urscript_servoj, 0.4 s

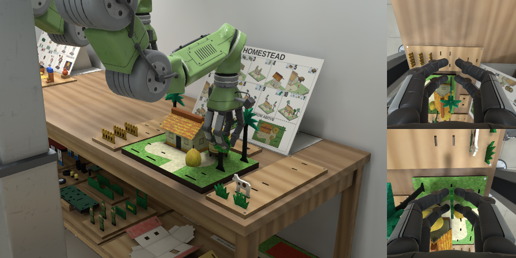R joints -10 -30 51 79 44 -124 -127, 388 -141 91, -1 1 -100, -100 -1 1, 8, tips 19 -11 145, 18 13 145, -18 13 146, -18 -11 146. L joints 15 -13 58 67 122 145 -73, 472 301 187, 0 0 -100, 100 0 0, 12, tips 18 14 147, 18 -14 147, -18 -14 147, -18 14 147. Torso joints 844. Base. Camera -409 -874 535, 64 68 -35, 73 -69 0
servoj([-0.1759, -0.5292, 0.8834, 1.3782, 0.7641, -2.1651, -2.2191]) # right
rq_move(238) # right
set_thumb([0.019, -0.011, 0.145]) # right
set_index([0.018, 0.013, 0.145]) # right
set_middle([-0.018, 0.013, 0.146]) # right
set_ring([-0.018, -0.011, 0.146]) # right
servoj([0.2616, -0.2231, 1.0051, 1.1615, 2.1332, 2.5349, -1.2670]) # left
rq_move(231) # left
set_thumb([0.018, 0.014, 0.147]) # left
set_index([0.018, -0.014, 0.147]) # left
set_middle([-0.018, -0.014, 0.147]) # left
set_ring([-0.018, 0.014, 0.147]) # left
set_torso([0.844])
set_base([0.000, 0.000, 0.0000])

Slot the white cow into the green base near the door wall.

servoj([-0.1761, -0.5515, 0.9290, 1.3886, 0.7971, -2.2190, -2.1856]) # right
rq_move(231) # right
set_thumb([0.019, -0.014, 0.146]) # right
set_index([0.018, 0.014, 0.146]) # right
set_middle([-0.018, 0.014, 0.147]) # right
set_ring([-0.018, -0.014, 0.146]) # right
servoj([0.2617, -0.2235, 1.0047, 1.1624, 2.1338, 2.5343, -1.2667]) # left
set_thumb([0.018, 0.013, 0.146]) # left
set_middle([-0.018, -0.014, 0.146]) # left
set_base([0.000, 0.000, -0.0004])
